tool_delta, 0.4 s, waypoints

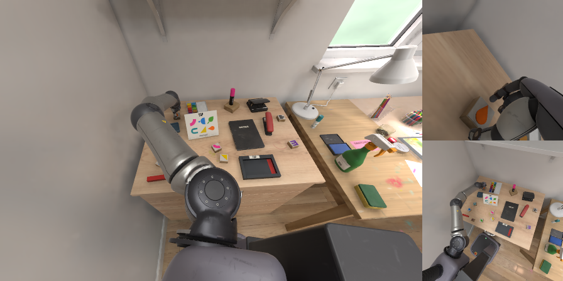R -213 576 663, 0 100 0, -12 0 99, 33, tips 13 7 104, 13 69 105, 5 36 63, -8 34 55. Base. Head -83 52. Camera 1409, 0 79 62, 100 0 0

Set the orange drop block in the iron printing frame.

R499500509500500500489t500506500i500492500m500501500r500500501 B500500500
